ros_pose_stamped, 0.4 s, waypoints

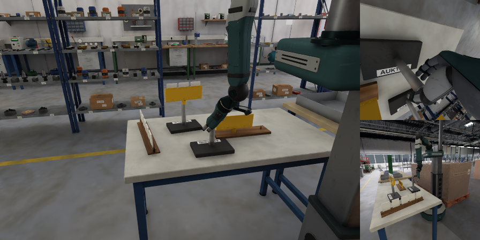R 447 293 140, 84 -4 -54, -34 74 -58, 41, tips 15 19 124, 21 74 126, 4 74 125. Base. Camera -465 477 552, 92 -3 -39, -4 -100 -1
pose: {position: {x: 0.4467, y: 0.2929, z: 0.1402}, orientation: {x: -0.309, y: 0.821, z: -0.190, w: 0.440}}
gripper: {position: 0.0406}
thumb: {thumb_x: 0.0151, thumb_y: 0.0188, thumb_z: 0.1242}
index: {index_x: 0.0213, index_y: 0.0743, index_z: 0.1257}
middle: {middle_x: 0.0039, middle_y: 0.0744, middle_z: 0.1251}
base: {forward: 0.0000, left: 0.0000, turn_left: 0.000}

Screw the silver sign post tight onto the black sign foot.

pose: {position: {x: 0.4466, y: 0.2909, z: 0.1442}, orientation: {x: -0.579, y: 0.684, z: -0.234, w: 0.377}}
gripper: {position: 0.0402}
thumb: {thumb_x: 0.0150, thumb_y: 0.0191, thumb_z: 0.1242}
index: {index_x: 0.0214, index_y: 0.0742, index_z: 0.1257}
middle: {middle_x: 0.0039, middle_y: 0.0742, middle_z: 0.1250}
base: {forward: -0.0004, left: 0.0000, turn_left: 0.000}
